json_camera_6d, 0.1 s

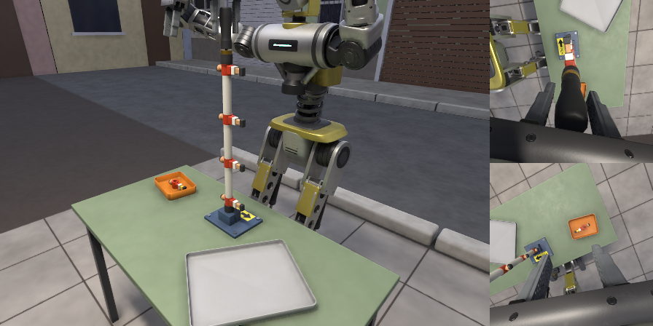R -238 -418 953, -21 93 29, -53 -36 77, 55. L -50 -347 769, -1 91 41, -91 16 -38, 44. Base. Camera 1224, 1 -91 -41
{"right": {"position": [-0.238, -0.418, 0.953], "rotation": [-0.820, -0.004, -0.572, -0.533, -0.358, 0.767], "gripper": 0.055}, "left": {"position": [-0.050, -0.347, 0.769], "rotation": [0.417, 0.377, -0.827, -0.909, 0.162, -0.384], "gripper": 0.044}, "base": [0.000, 0.000, 0.000]}

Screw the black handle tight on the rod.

{"right": {"position": [-0.238, -0.418, 0.953], "rotation": [-0.820, -0.005, -0.572, -0.533, -0.357, 0.767], "gripper": 0.055}, "left": {"position": [-0.050, -0.348, 0.769], "rotation": [0.168, 0.407, -0.898, -0.986, 0.059, -0.157], "gripper": 0.026}, "base": [0.000, 0.000, 0.000]}
